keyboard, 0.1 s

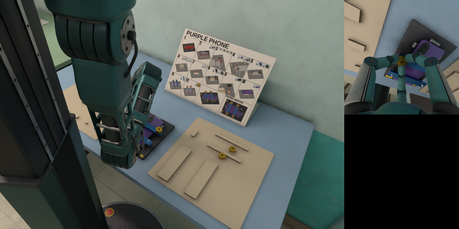R -105 666 695, 0 100 0, 79 0 -61, 18, tips 0 -16 150, 15 9 150, -15 9 151. Base. Camera 719, 4 68 73, 100 -6 0

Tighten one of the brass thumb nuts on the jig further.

> a1 e4
